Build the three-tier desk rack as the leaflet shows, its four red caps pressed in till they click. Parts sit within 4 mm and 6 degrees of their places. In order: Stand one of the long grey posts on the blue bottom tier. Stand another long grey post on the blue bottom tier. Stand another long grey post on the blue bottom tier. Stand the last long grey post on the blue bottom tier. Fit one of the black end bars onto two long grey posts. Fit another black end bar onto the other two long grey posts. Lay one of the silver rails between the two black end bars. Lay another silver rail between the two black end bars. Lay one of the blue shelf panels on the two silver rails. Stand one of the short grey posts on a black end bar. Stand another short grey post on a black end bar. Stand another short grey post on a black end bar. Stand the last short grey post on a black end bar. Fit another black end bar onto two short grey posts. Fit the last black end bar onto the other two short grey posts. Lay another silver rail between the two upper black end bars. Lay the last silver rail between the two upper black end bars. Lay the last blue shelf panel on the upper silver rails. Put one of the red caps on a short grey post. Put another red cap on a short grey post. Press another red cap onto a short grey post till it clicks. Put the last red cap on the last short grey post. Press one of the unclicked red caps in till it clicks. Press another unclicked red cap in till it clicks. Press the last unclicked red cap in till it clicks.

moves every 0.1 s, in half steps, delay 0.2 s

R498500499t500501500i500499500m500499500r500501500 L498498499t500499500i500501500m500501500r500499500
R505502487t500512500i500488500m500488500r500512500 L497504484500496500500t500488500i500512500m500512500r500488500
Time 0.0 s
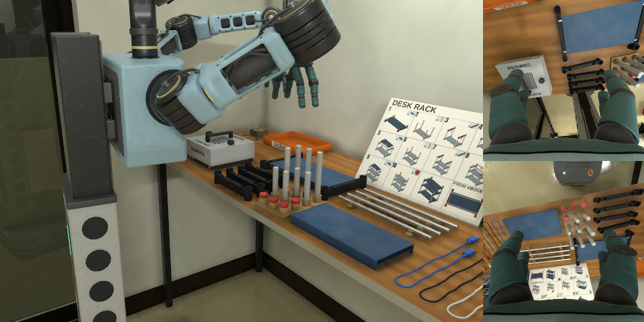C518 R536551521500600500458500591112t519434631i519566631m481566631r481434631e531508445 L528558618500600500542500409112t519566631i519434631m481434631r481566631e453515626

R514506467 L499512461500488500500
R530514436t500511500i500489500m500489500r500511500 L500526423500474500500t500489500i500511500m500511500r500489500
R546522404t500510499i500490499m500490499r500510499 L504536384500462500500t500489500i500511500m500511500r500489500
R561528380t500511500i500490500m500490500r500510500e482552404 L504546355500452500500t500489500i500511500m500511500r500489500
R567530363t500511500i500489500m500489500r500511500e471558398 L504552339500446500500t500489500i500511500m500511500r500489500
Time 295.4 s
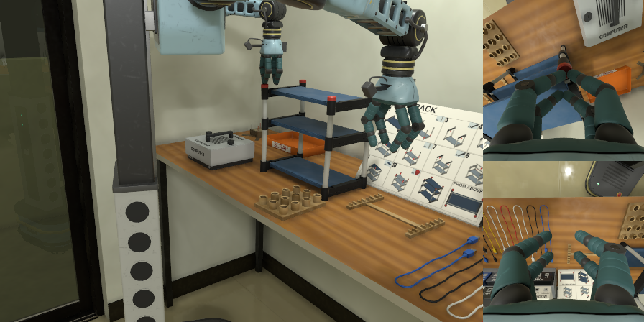C518 R579562464500600500443500582032t519476631i519524631m481524631r481476631e524487415 L527553615500600500479500598000t519512630i519496627m481493630r481506630e465491658

L543468429501506498500i500503500e590518488
L565476394501508498500t499496500i500505499m500508497r500492497
L582488370501510498500t499495499i500506498m500509496r500491496
L592494359501510498500t500494498i500507497m500510495r500489495
L593498357498510499500t500493497i500509496m500512494r500488494
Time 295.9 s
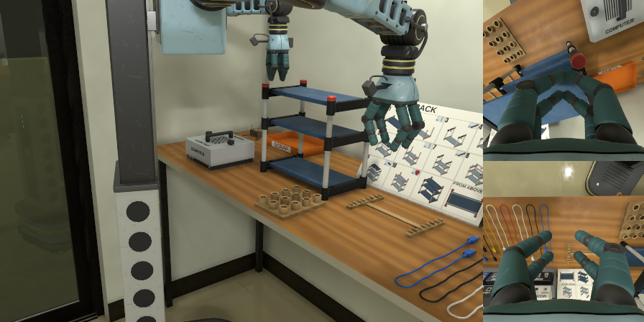C518 R579562464500600500443500582032t519476631i519524631m481524631r481476631e524487415 L533549607500600500481500598000t519509629i519496629m481493630r481506630e475494657

L594498355499510497500t500493497i500510495m500513494r500486494
L591498357499510497500t500494498i500508496m500511495r500488495
L589498356499510497500t500501500i500499500m500502499r500498499
L588498360499510497500m500502499
L582498368499508497500
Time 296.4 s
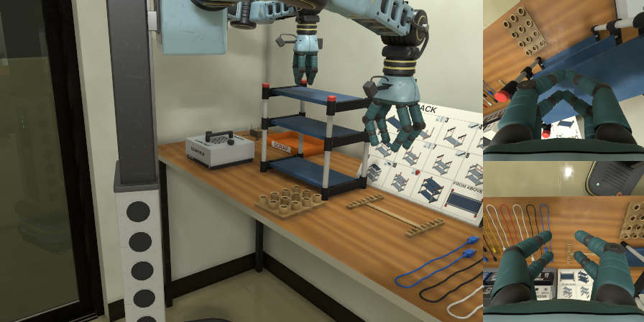C518 R579562464500600500443500582032t519476631i519524631m481524631r481476631e524487415 L552548580500600500488500599000t519508630i519497629m481494630r481505630e507501641

L569502393499508497500t500496498i500505497m500508496r500492496
L552506421t500487494i500518490m500520489r500480488
L530506453t500486493i500519489m500521487r500479487
Lt500493497i500510495m500513493r500487493
Lt500500501i500500501m500502499r500497499
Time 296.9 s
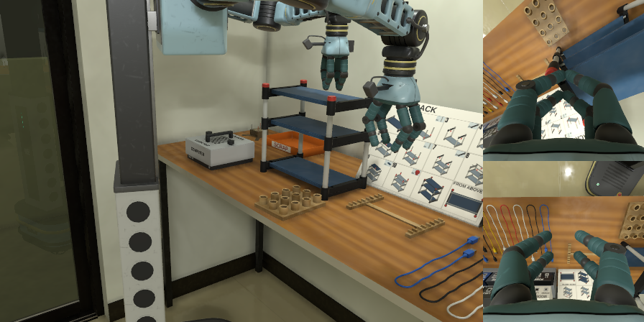C518 R579562464500600500443500582032t519476631i519524631m481524631r481476631e524487415 L568548556500600501494499600000t519508629i519496628m481494630r481505630e524501618

Lt500502501i500498501m500500499r500500499
Li500498500m500500499
Lm500501499r500499499
Lt500491495i500513492m500514492r500485492
L499510502t500481489i500526482m500527482r500473481
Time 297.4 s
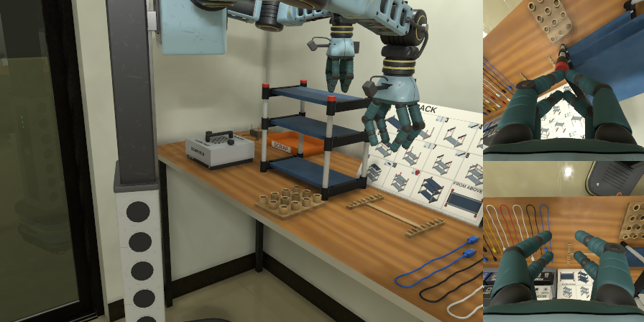C518 R579562464500600500443500582032t519476631i519524631m481524631r481476631e524487415 L570549553501600500494500600000t519510630i519495629m481492630r481506630e525501616

L501524503m500527482r500473481
L501532503t500488494i500518489m500520488r500481487
L499532502t500495497i500508495m500510494r500490494
L497530501t500502501i500499501m500501500r500500499
L497532503t500500501i500502499m500504498r500496498
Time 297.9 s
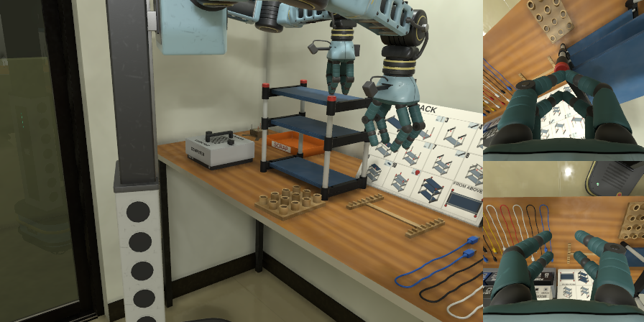C518 R579562464500600500443500582032t519476631i519524631m481524631r481476631e524487415 L571552553501600500494500600000t519507629i519497627m481494628r481504628e525502615

L499532504t500489495i500517490m500520488r500480488
L500528504t500480488i500529478m500533475r500467475
L500512504t500480488i500530477m500533475r500467474
L500492504t500479489i500531478m500534475r500467474
L500476504t500479489i500532477m500534474r500466473
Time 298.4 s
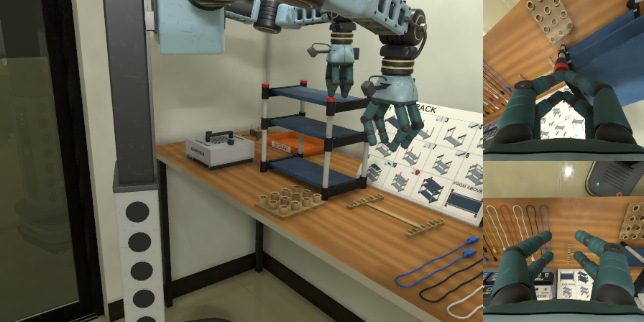C518 R579562464500600500443500582032t519476631i519524631m481524631r481476631e524487415 L570553553500600500494500600000t519506627i519497626m481494628r481504628e525503615

L499460504t500478488i500532476m500535473r500465472
L495462502t500477486i500532475m500535472
L493472502i500532474
Lm500536472
Lr500464471
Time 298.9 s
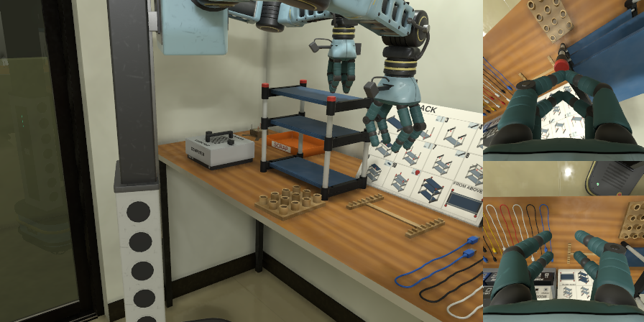C518 R580562464500600500443500582032t519476631i519524631m481524631r481476631e524487415 L571549553500600500494500600000t519507628i519498627m481495629r481504628e526501615

hold
hold
Lt500481489i500527480m500531477r500470477
L491498514t500485491i500522484m500526481r500475481
L482498536t500502499i500502497m500505495r500496495
